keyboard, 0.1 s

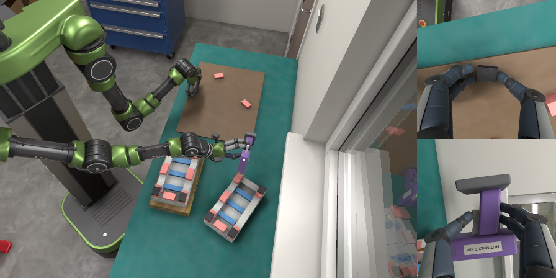R 158 1101 656, 99 0 11, 0 -100 0, 42, tips 0 -32 145, 12 29 146, -12 26 146. L -66 1277 1124, 1 100 0, 47 0 88, 40, tips 0 28 145, 12 -30 146, -12 -28 146. Base. Camera 1302, 1 84 54, 100 -1 0

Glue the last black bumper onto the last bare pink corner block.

R> a1 s2 x15 L> x7 thumb 0 -1 0 index 0 1 0 middle 0 1 0
